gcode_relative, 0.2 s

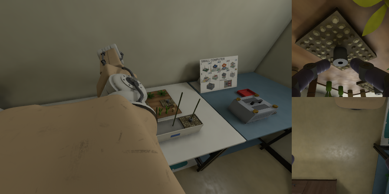R 366 -182 307, 0 0 -100, 0 100 0, 126, tips 0 -74 146, 0 74 147. L 142 679 43, 41 -28 -87, 55 83 0, 27, tips 0 22 146, 0 -22 146. Base. Head 77 40. Camera 37 85 616, 17 74 -65, 97 -23 0

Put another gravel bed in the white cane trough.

T2 G91 G1 X1.8 Y0.0 Z-7.3 A0.1 B0.0 C0.6 S20.3
T2 M100 (thumb) 0.0 -1.2 0.2
T2 M100 (index) 0.0 1.7 -0.6
